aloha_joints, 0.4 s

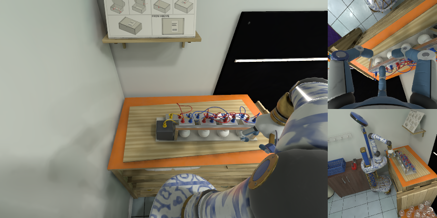R joints 41 -13 -7 121 2 68 -75, 266 -211 1151, 9 0 -100, 89 44 8, 46, tips 0 -31 133, 27 15 133, -27 15 133. Torso joints 571. Base. Head -3 46. Camera 20 147 1597, 70 -4 -72, -5 -100 0
[0.707, -0.226, -0.126, 2.111, 0.044, 1.196, -1.302, 0.32, 0.000, -0.031, 0.133, 0.027, 0.015, 0.133, -0.027, 0.015, 0.133, 0.571, 0.000, 0.000, 0.000, -0.052, 0.800]

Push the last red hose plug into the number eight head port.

[0.721, -0.214, -0.135, 2.087, 0.025, 1.212, -1.279, 0.32, 0.000, -0.031, 0.133, 0.027, 0.015, 0.133, -0.027, 0.015, 0.133, 0.571, 0.000, 0.000, 0.000, -0.052, 0.801]
